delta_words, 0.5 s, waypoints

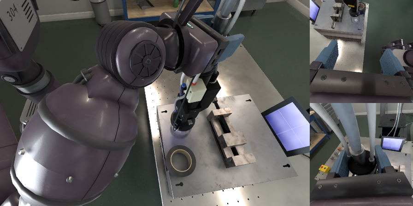R 113 153 232, 82 21 53, 54 1 -84, 56. L -67 181 650, 22 57 -79, -97 16 -16, 94. Camera 774, 0 86 51, 100 0 0

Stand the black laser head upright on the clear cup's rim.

R left 6 down 16 near 1 tipright 1 close 10 L left 2 up 1 away 1 tipaway 0
